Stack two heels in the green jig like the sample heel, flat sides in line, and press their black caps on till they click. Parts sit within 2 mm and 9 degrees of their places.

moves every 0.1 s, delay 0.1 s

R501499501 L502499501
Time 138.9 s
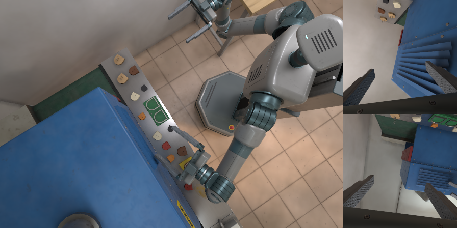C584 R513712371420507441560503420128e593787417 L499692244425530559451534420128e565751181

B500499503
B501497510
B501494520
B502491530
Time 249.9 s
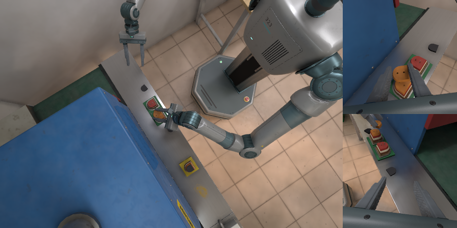C584 R456760346498573431400500503068e503697463 L483764281435572524536501593040e601738233

L489500532501537500500
L489502530500535501500
L490504526500532501500
L491507521500525501500
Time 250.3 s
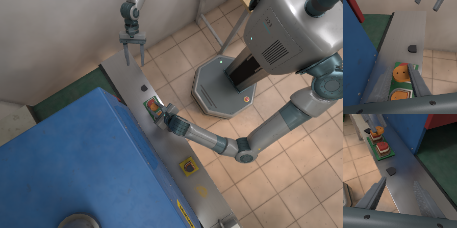C584 R456760346498573431400500503068e503697463 L479765291451572549571500571040e590730232

L492509515500517500500
L495509509500510500500
L497505504
L500502501
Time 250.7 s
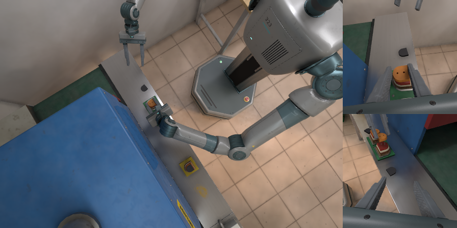C584 R456760346498573431400500503068e503697463 L476768296462572558583500555040e584727236

hold
hold
hold
L501501500
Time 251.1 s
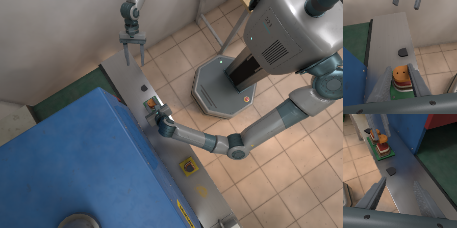C584 R456760346498573431400500503068e503697463 L476769296462572558584500555040e584727236

L501504500
L501506501
L501507501
L501506500
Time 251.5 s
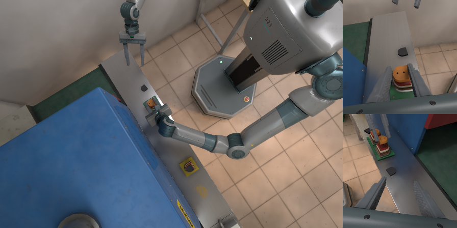C584 R456760346498573431400500503068e503697463 L476770297462572558584500555040e584728237

L501506500
L502506500
L502506500
L502506499
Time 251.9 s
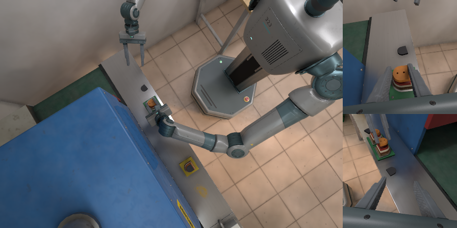C584 R456760346498573431400500503068e503697463 L476773297462572558584500555040e584729237

L501506499
L501507500
L501506500
L502505500
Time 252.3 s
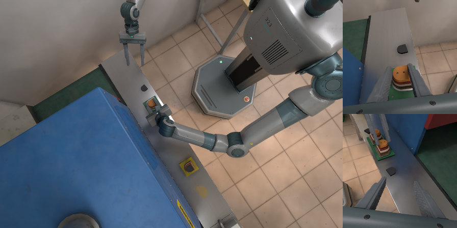C584 R456760346498573431400500503068e503697463 L476775297462572558584500555040e584730238

L502503499
hold
hold
L501500500500501500514
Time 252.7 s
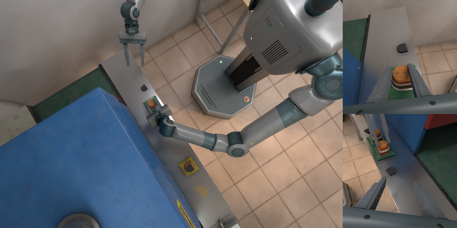C584 R456760346498573431400500503068e503697463 L476776297462572558584500555040e585730238

L501500500
hold
hold
L502497499
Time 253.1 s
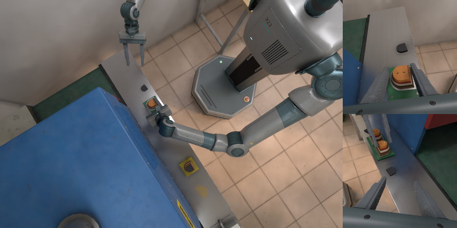C584 R456760346498573431400500503068e503697463 L476777297462572559584500554054e584730238

L505491495500499500500
L509484489500497500500
L517478478500494500500
L526476469500492500500
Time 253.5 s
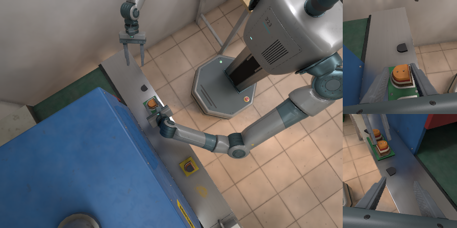C584 R456760346498573431400500503068e503697463 L478773294461572557583500556054e587730235

L535480459500489500500
L540485454500486500500e550500463
L542492450500484500500
L543497449501484500500
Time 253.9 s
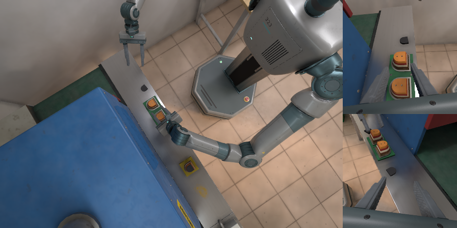C584 R456760346498573431400500503068e503697463 L490767279453572550573501568054e603730223

L543504449501484500500
L542510450501483500500
L536517456500484500500
L529521463500486500500
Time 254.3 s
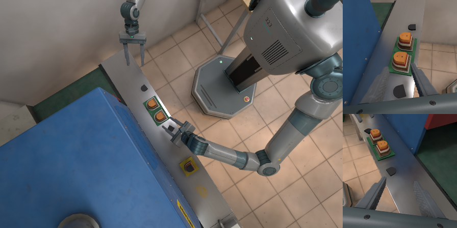C584 R456760346498573431400500503068e503697463 L503770263444572541559500581054e623731216

L517523476500490500500
L508521487
L502514495
hold
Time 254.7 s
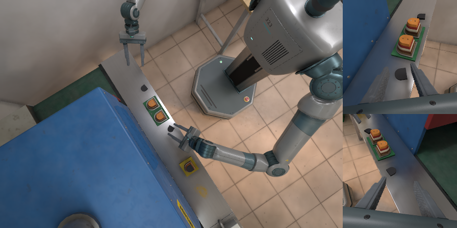C584 R456760346498573431400500503068e503697463 L507777257440572536551500586054e631733216

hold
hold
hold
L496508503
L491517505
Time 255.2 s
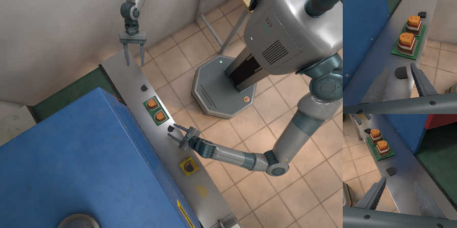C584 R456760346498573431400500503068e503697463 L507778257440572536551500586054e631734216

L489524506
L492525505
L496522503
L499516501
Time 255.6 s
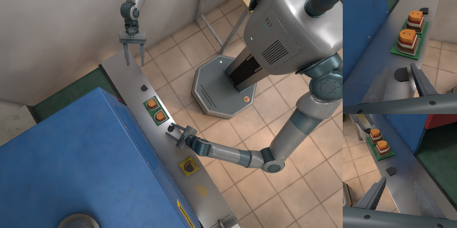C584 R456760346498573431400500503068e503697463 L504786258441572536551500586054e628737220

L501509500
hold
hold
hold
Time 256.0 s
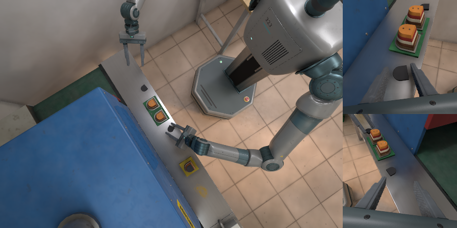C584 R456760346498573431400500503068e503697463 L504789259441572536551500586054e628738221

hold
L501499500500500500460
L501499500500500500460
L500499500500500500460
L500499500500500500490
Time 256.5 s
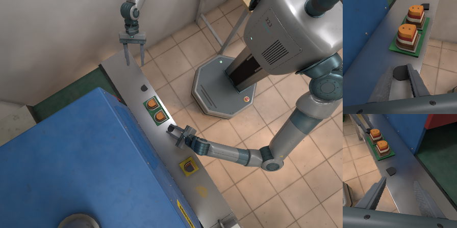C584 R456760346498573431400500503068e503697463 L504789259441572536551500586037e628738221

L500494501500500500490
L500486502500501500490
L496475506500504500500
L492465511500509500500
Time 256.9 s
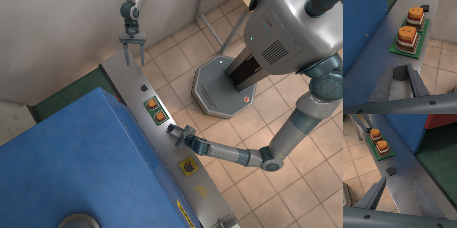C584 R456760346498573431400500503068e503697463 L503785259441572536552500585037e627737220

L486460519500514500500
L481459524500518500500
L478463528500520500500
L477468530500521500500
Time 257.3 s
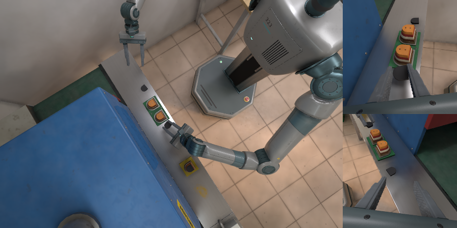C584 R456760346498573431400500503068e503697463 L497773266448572546567500574037e615731218

L479475530500520500500
L481483527500518500500
L485493521500515500500
L489502515500510500500
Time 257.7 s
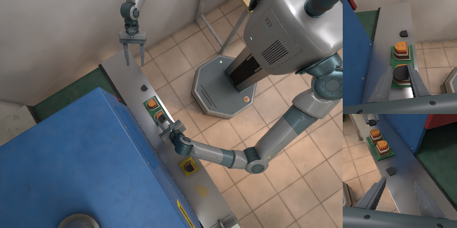C584 R456760346498573431400500503068e503697463 L490767275460572556581500558037e601726221

L494506509
L498505504500502501500
hold
hold
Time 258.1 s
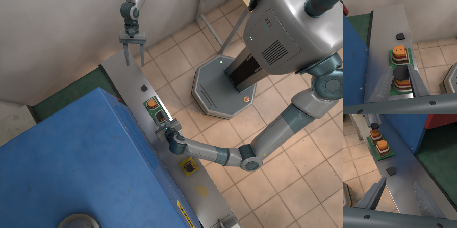C584 R456760346498573431400500503068e503697463 L488768278462572558584500554037e597726223

L501499500500500500500
hold
L501500500
L502502499
L502504499
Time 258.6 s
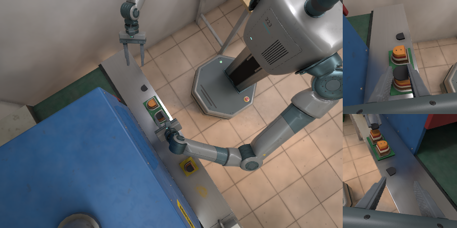C584 R456760346498573431400500503068e503697463 L488769278462572558584500554037e597726224

L502505500
L501506500
L501506500
L501506500
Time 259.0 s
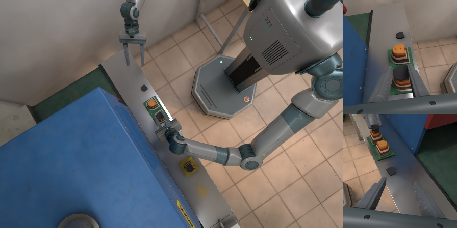C584 R456760346498573431400500503068e503697463 L488771277462572558584500554037e598727224

L502506500
L502506500
L501505500
L501504500
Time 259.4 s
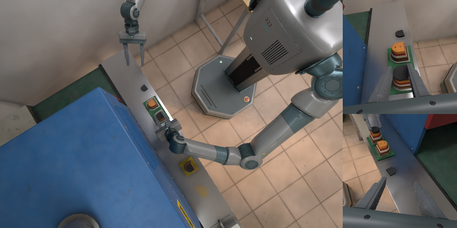C584 R456760346498573431400500503068e503697463 L488773278462572558584500554037e598728225

hold
hold
L501501499500501500510
L501501499500501500507
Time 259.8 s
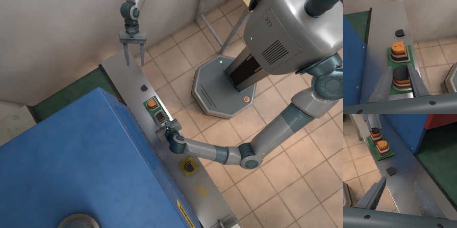C584 R456760346498573431400500503068e503697463 L488774278462572558584500554037e598728225

hold
L501498500500500500500
hold
L501493501
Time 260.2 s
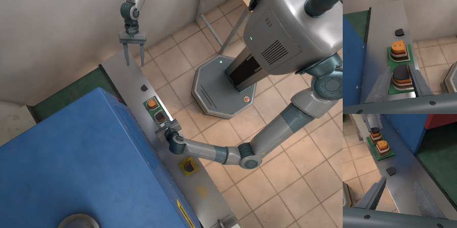C584 R456760346498573431400500503068e503697463 L488774277463572558584500554044e598728225

L501489501
L501488501
hold
hold
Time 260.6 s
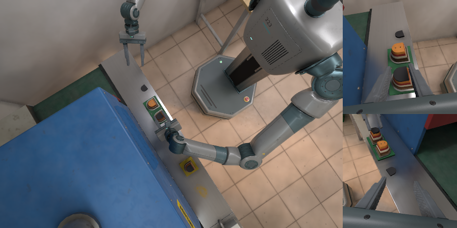C584 R456760346498573431400500503068e503697463 L488771278463572558584500554044e597727224

hold
hold
L502499500500500500460
L502499500500500500460
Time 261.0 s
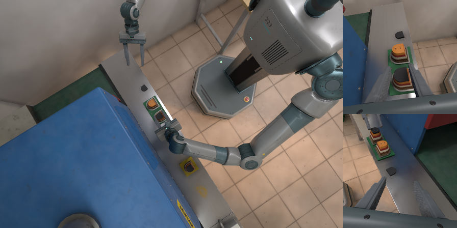C584 R456760346498573431400500503068e503697463 L488771278463572558584500554023e597727224

L501499500500500500477
L501499500
L501500500
L501503500
L501507500
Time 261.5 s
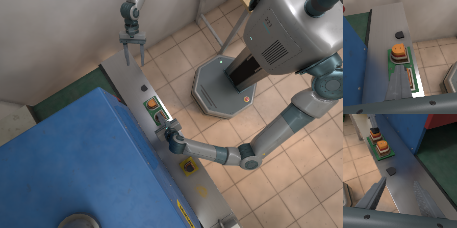C584 R456760346498573431400500503068e503697463 L488771278463572558584500554000e597727224

L501513500
L502517499
L502523499
L502525499
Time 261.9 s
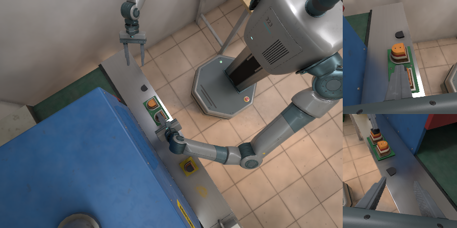C584 R457759346497573431400500503068e503697463 L488772278462571559584501554000e598728225

L502526499
L502523499
L503515500
L505507500
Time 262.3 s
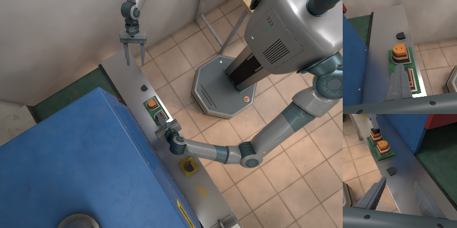C584 R457760346498573431400500503068e503697463 L487772278461570560584501554000e597729226

L505497500
L504491501
L504490501
hold
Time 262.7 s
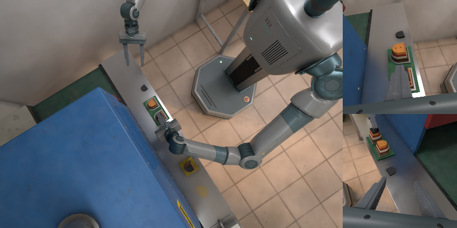C584 R456760346498573431400500503068e503697463 L488771278463572559584500554000e597728225

hold
hold
hold
L500493502500500500540
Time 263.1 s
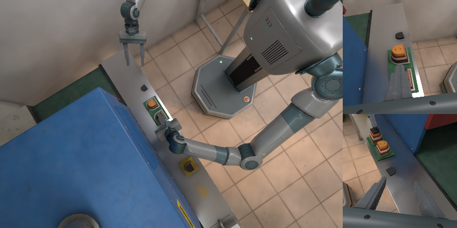C584 R456760346498573431400500503068e503697463 L488770278463572558584500554000e597727224

L498486508500500500540
L491484520500500500540
L485488533500500500522
L479495544500498500500
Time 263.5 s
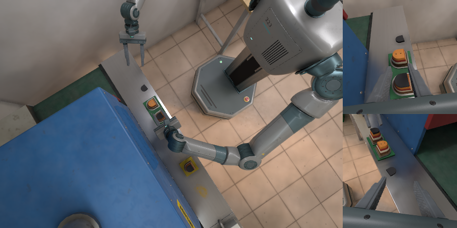C584 R456760346498573431400500503068e503697463 L486766283463572558584500554053e593726226

L475501548500496501500e472502526
L474506551500494501500e473505530
L474510551500493501500
L474513551500492500500
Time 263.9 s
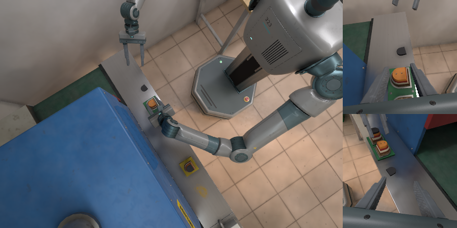C584 R456760346498573431400500503068e503697463 L477768299460572556581500558053e585728235

L474516549500491500500
L476518544500492501500
L480519537500493501500
L485517526
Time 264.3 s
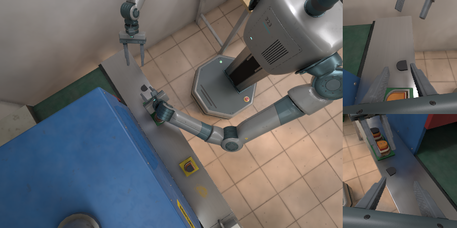C584 R456760346498573431400500503068e503697463 L468774315455572552576500565053e578731248

L491515517500497500500
L495509509
hold
hold
